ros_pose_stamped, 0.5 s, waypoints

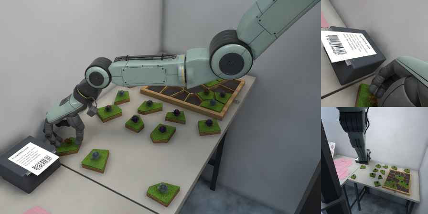R 396 603 37, 0 0 -100, 40 92 0, 41, tips 19 26 149, 31 86 150, 8 86 150, -13 48 80. Base. Camera -337 622 671, 73 -33 -59, -40 -92 2
pose: {position: {x: 0.3957, y: 0.6029, z: 0.0375}, orientation: {x: -0.204, y: -0.979, z: 0.000, w: 0.001}}
gripper: {position: 0.0406}
thumb: {thumb_x: 0.0195, thumb_y: 0.0260, thumb_z: 0.1492}
index: {index_x: 0.0305, index_y: 0.0855, index_z: 0.1501}
middle: {middle_x: 0.0085, middle_y: 0.0859, middle_z: 0.1502}
ring: {ring_x: -0.0132, ring_y: 0.0483, ring_z: 0.0797}
base: {forward: 0.0000, left: 0.0000, turn_left: 0.000}

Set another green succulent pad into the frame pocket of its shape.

pose: {position: {x: 0.3959, y: 0.6023, z: 0.0380}, orientation: {x: -0.204, y: -0.979, z: 0.001, w: 0.001}}
gripper: {position: 0.0228}
thumb: {thumb_x: 0.0196, thumb_y: 0.0358, thumb_z: 0.1492}
index: {index_x: 0.0305, index_y: 0.0772, index_z: 0.1501}
middle: {middle_x: 0.0085, middle_y: 0.0757, middle_z: 0.1502}
ring: {ring_x: -0.0132, ring_y: 0.0483, ring_z: 0.0798}
base: {forward: 0.0010, left: 0.0000, turn_left: 0.000}
